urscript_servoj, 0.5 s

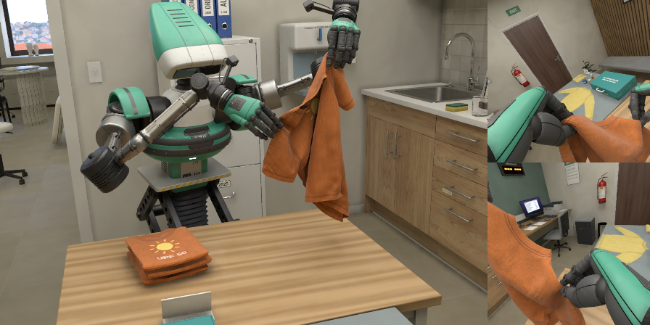R joints 77 32 -46 120 -131 76 -88, 505 41 359, 16 73 -66, 99 -10 13, 0, tips 15 41 124, 22 51 126, 4 44 124, -13 47 122, -27 49 109. L joints 122 53 -70 80 111 -74 5, 549 188 512, 15 -36 -92, -78 53 -34, 0, tips 14 -40 125, 21 -50 126, 3 -47 125, -12 -47 122, -28 -49 110. Torso joints 228. Base. Camera 1564 -676 641, -83 48 -28, 51 86 -4
servoj([1.3489, 0.5610, -0.8096, 2.0969, -2.2841, 1.3249, -1.5399]) # right
rq_move(255) # right
set_thumb([0.015, 0.041, 0.124]) # right
set_index([0.022, 0.051, 0.126]) # right
set_middle([0.004, 0.044, 0.124]) # right
set_ring([-0.013, 0.047, 0.122]) # right
set_little([-0.027, 0.049, 0.109]) # right
servoj([2.1348, 0.9237, -1.2165, 1.4030, 1.9302, -1.2893, 0.0819]) # left
rq_move(255) # left
set_thumb([0.014, -0.040, 0.125]) # left
set_index([0.021, -0.050, 0.126]) # left
set_middle([0.003, -0.047, 0.125]) # left
set_ring([-0.012, -0.047, 0.122]) # left
set_little([-0.028, -0.049, 0.110]) # left
set_torso([0.228])
set_base([0.000, 0.000, 0.0000])

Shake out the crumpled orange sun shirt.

servoj([1.5222, 0.5632, -0.8147, 2.0253, -2.1707, 1.4907, -1.6851]) # right
set_thumb([0.020, 0.074, 0.107]) # right
set_index([0.018, 0.030, 0.116]) # right
set_middle([0.005, 0.038, 0.120]) # right
set_ring([-0.013, 0.048, 0.122]) # right
set_little([-0.027, 0.050, 0.109]) # right
servoj([2.1645, 0.9731, -1.2562, 1.5308, 1.8028, -1.2699, 0.2882]) # left
set_thumb([0.019, -0.074, 0.106]) # left
set_index([0.019, -0.029, 0.116]) # left
set_middle([0.005, -0.037, 0.120]) # left
set_ring([-0.012, -0.048, 0.122]) # left
